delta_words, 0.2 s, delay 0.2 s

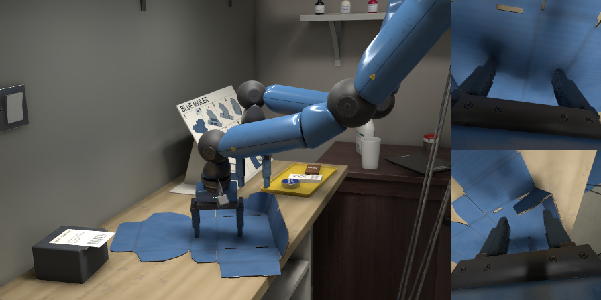R 59 447 1411, 0 99 -12, 96 -3 -28, 56. L -34 524 1288, 0 98 21, -100 0 2, 92. Base. Camera 541, -1 25 97, 100 3 0

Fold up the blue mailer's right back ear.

R left 84 down 19 away 33 tipaway 1 cw 38 tipright 4 L right 5 down 18 near 2 tipaway 0 open 2 B500500500
